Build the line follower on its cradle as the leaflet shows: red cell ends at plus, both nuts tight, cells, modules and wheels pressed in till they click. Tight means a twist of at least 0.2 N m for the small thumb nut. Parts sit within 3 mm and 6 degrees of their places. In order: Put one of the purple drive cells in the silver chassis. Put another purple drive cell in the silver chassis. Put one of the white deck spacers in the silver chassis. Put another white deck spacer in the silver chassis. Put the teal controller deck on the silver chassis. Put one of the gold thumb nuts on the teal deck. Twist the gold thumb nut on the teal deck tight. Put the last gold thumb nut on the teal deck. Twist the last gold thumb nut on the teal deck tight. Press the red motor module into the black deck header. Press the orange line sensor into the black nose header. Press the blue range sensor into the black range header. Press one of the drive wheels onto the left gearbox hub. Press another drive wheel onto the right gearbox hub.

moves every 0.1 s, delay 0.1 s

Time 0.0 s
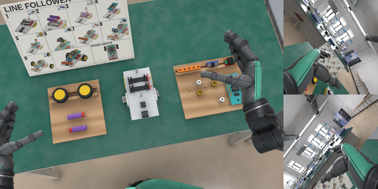C571 R543659332415497552553495585096t515488623i521606624m504606625r487607622l472604602e626727275 L421696300566499575575493434096t515512623i521394624m504394625r487393622l472396602e456764238

hold
R500496499e488507500 L500496499e500497497
R500488498e467514497 L500489499e499490492
R499479497501500500500e452513493 L500480498501500500500e499481489
R499474497e448505490 L499474498e497476489
R499473499e450498489 L500473499e496474489
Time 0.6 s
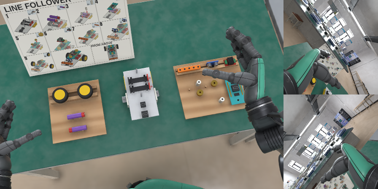C571 R543650330415496552552494585096t515488623i521606624m504606625r487607622l472604602e610731272 L421687299566498575575494434096t515512623i521394624m504394625r487393622l472396602e455758234

R500476501e455494487 L500475500e497475490
R501482503e459493484 L501481501e501477490
R501490503499500500500e462497481 L501489502499500500500e505482491
R501498502e469501485 Le504491493
R500501501
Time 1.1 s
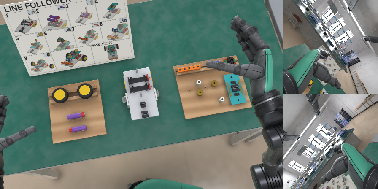C571 R543644331415497552552494585096t515488623i521606624m504606625r487607622l472604602e590729265 L421680299566499575575493434096t515512623i521394624m504394625r487393622l472396602e456748230

hold
hold
hold
hold
B500503508
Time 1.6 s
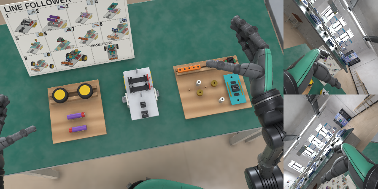C571 R543644332415497552552494585096t515488623i521606624m504606625r487607622l472604602e589729264 L421680299566499575575493434096t515512623i521394624m504394625r487393622l472396602e456748230

B501507522
B503513539
B504518553
B504522565
B503524571
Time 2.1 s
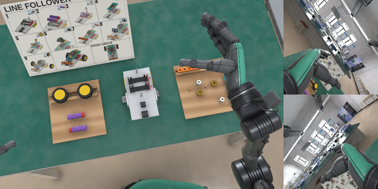C571 R519644333408497539539495592096t515488623i521606624m504606625r487607622l472604602e574729273 L403680284555499584583493445096t515512623i521394624m504394625r487393622l472396602e447748220

B504525573
B504524569
B503520561
B502516548
B502511533
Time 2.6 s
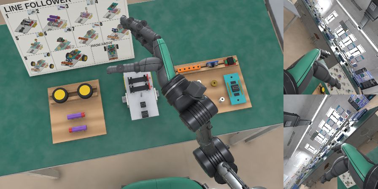C571 R480644328401497517517494598096t515488623i521606624m504606625r487607622l472604602e549729282 L378681253534499594594493466096t515512623i521394624m504394625r487393622l472396602e437748202

B502505516
hold
hold
hold
hold
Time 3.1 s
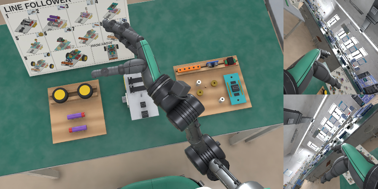C571 R478644327401497515515494599096t515488623i521606624m504606625r487607622l472604602e546729283 L378680251532499595594493468096t515512623i521394624m504394625r487393622l472396602e437748200

hold
R499501500
R499505501501499498500
R496514502502498494500e512503503
R493525503504496489500e522505506
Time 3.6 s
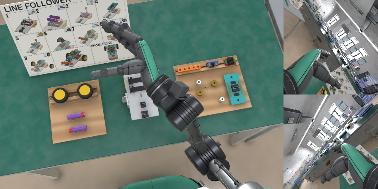C571 R477647327401500514514492599096t515488623i521606624m504606625r487607622l472604602e548730283 L378680251532499595594493468096t515512623i521394624m504394625r487393622l472396602e437748200

R491537505505494485500e531508507
R492549507505492483500e539509507
R495559508504490480500e547508506
R500568508504489479500e553506505
R507574508502488478500e557503502
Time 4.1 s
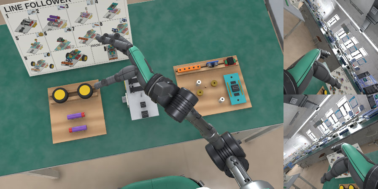C571 R474678331406533500494482598096t515488623i521606624m504606625r487607622l472604602e568734287 L378680251533499595594493467096t515512623i521394624m504394625r487393622l472396602e437748200

R515579508500488478500e558500499
R523576507498488480500e558495497
R529574506497490482500e556492495
R532566505496492484500e551489493
R533557504495493487500e544488492
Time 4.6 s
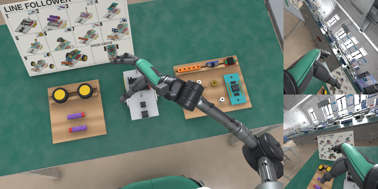C571 R487715334422561483472491596096t515488623i521606624m504606625r487607622l472604602e596732285 L378680251533499595594493467096t515512623i521394624m504394625r487393622l472396602e436748200

R532547502495495490500e537488492
R527536501496496492500e529490493
R520523501497498495500e519492495
R511512500498499497500e510495497
R504505500
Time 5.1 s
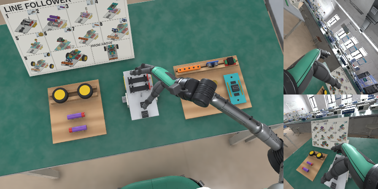C571 R498729334429567476467500595096t515488623i521606624m504606625r487607622l472604602e609727282 L378680251533499595594493468096t515512623i521394624m504394625r487393622l472396602e436748200

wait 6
R500499500
hold
hold
hold
L501499502499501501500
L503499509498502503500
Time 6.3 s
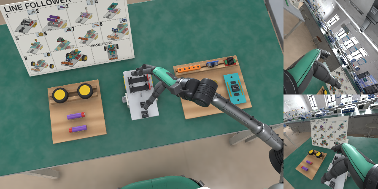C571 R498729334430567476467500595096t515488623i521606624m504606625r487607622l472604602e609727282 L378680251533499595594493467096t515512623i521394624m504394625r487393622l472396602e436748200

L507498521495505507500
L512499535492509511500e485491495
L518501548488513516500e480487491
L525507557485516519500e476484491
L533514562483519522500e474481492
